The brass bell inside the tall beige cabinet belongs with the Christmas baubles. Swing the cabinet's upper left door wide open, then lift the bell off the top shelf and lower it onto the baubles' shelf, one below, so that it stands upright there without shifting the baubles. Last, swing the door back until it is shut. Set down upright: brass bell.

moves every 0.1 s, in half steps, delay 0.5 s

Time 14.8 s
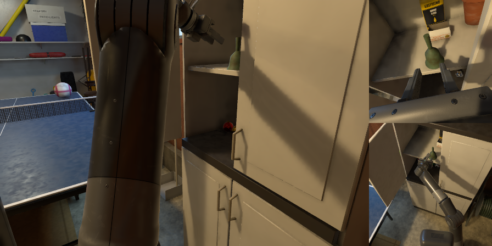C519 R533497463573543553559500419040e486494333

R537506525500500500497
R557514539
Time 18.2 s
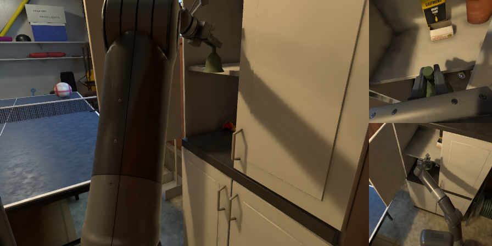C519 R532503466574542553559500419016e486494335

R501614510
R506610514
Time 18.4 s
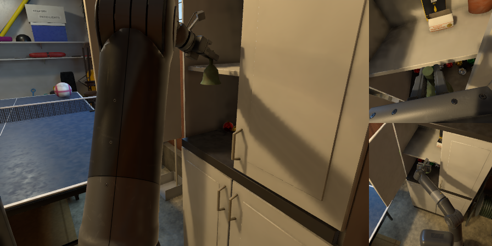C519 R531515466574542553559500419016e485494334

R514608523
R527602530
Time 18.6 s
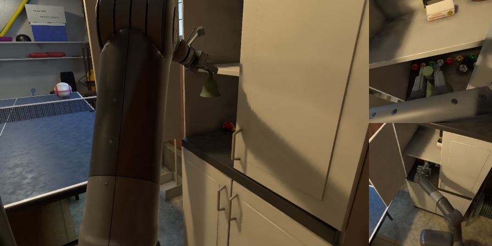C519 R530526467573542553559500419016e485494335

R543594539
R553584546
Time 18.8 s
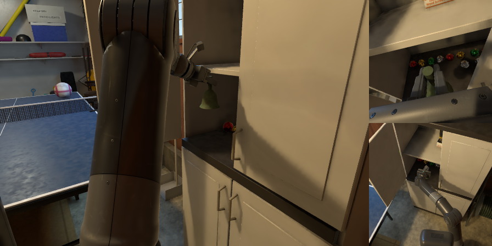C519 R530538468573542553559500419016e486495337

R565574553
R570564558
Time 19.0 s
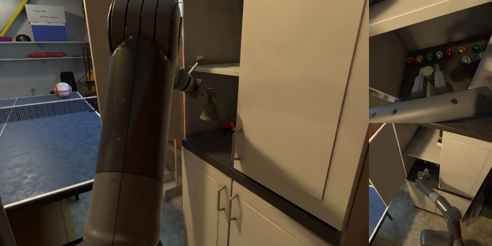C519 R530550469573542553559500419016e487497341

R577558562
R574554562
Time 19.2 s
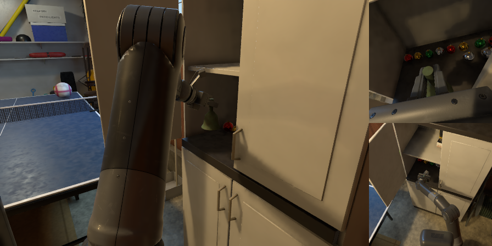C519 R534563473573542553559500419016e490502350

R568552556
R557546545
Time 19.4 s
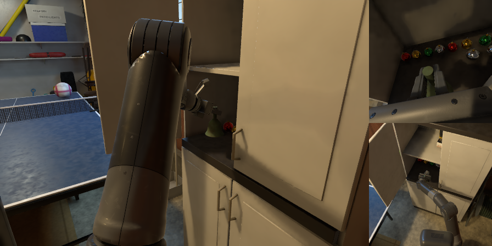C519 R538570477573542553559500419016e491504353

R537540528
R517530514
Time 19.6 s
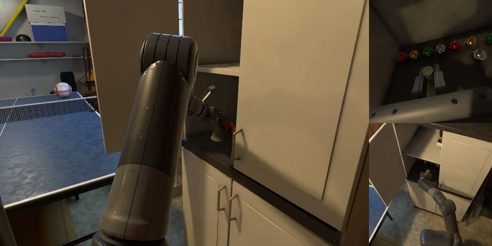C519 R545577482573543553559500419016e495510360

R504518504
hold
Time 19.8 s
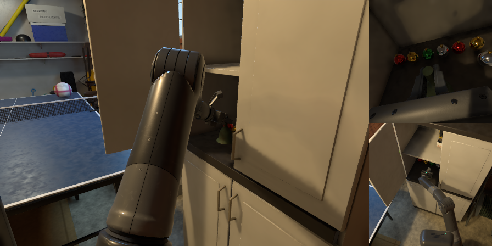C519 R553583489573543553559500419016e499516366

hold
hold
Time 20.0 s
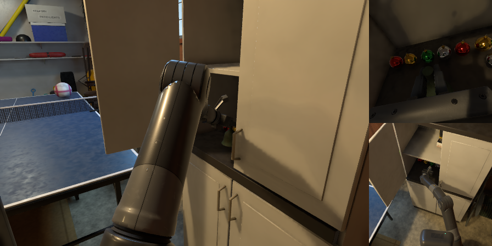C519 R560590495573543553559500419016e502524373

hold
hold
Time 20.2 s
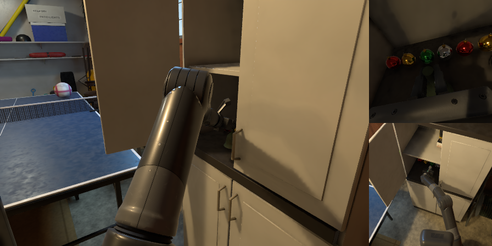C519 R561592495573543553559500419016e503525374

R500502500
R500506500
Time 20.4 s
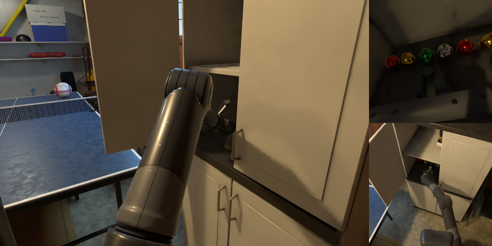C519 R562593496573543553559500419016e503526374

R500510500
R500510500
R500510500
R500510500
R499512499
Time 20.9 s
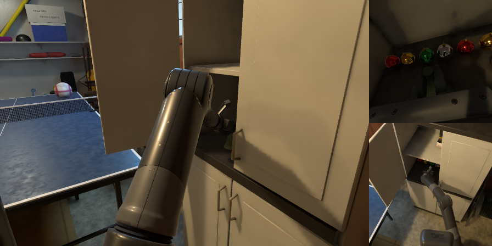C519 R562593496573542553559500419016e503526374

R500498500
hold
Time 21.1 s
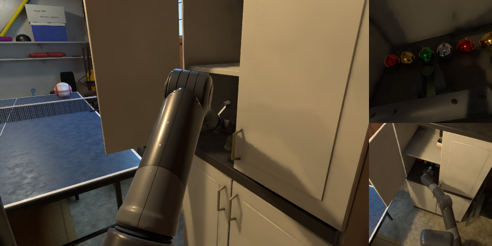C519 R562594496573542553559500419016e503526374

hold
hold
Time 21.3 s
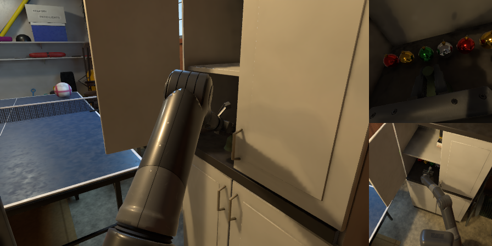C519 R562596496573542553559500419016e503527375

hold
hold
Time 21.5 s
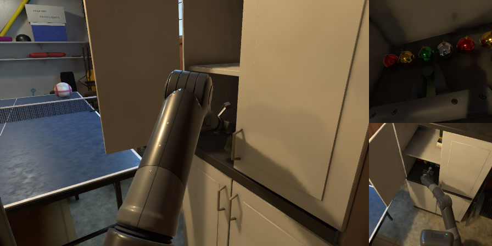C519 R562596496573542553559500419016e503527375

R499500499500500500520
hold
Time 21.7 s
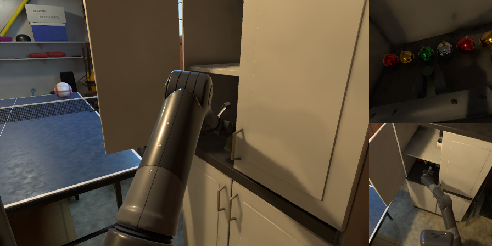C519 R562595496573542553559500419016e503527375

hold
hold
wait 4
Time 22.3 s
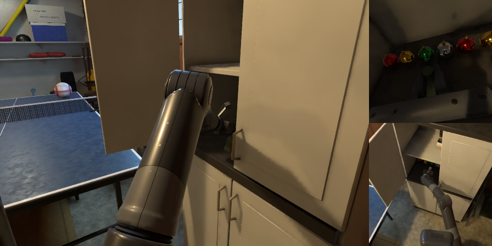C519 R562596496573542553559500419016e503527375

R496498496
R480494486
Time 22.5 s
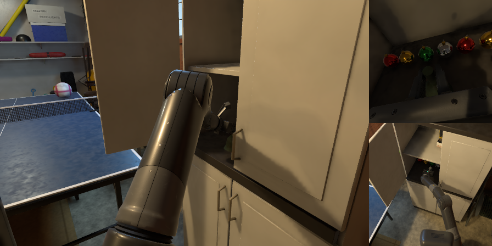C519 R562596496573542553559500419026e503527375

R460490472
R442486459
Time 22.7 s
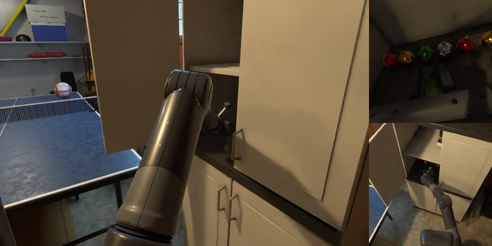C519 R561596496573542553559500419036e503527375

R432482449
R428482445
R431484451
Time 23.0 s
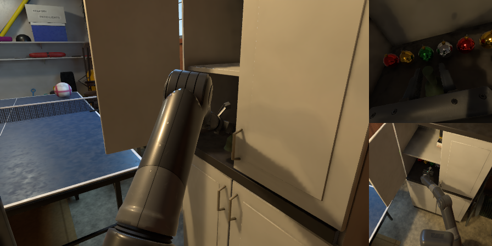C519 R561596495573543553559500419036e503526375

R445488459
R460492472
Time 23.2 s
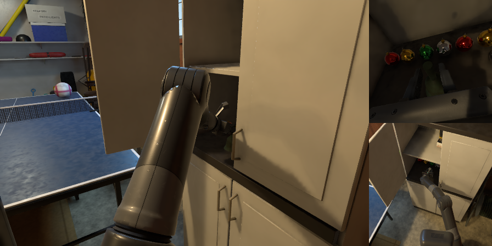C519 R558595493573542553559500419036e501523373

R482494485
R496498496
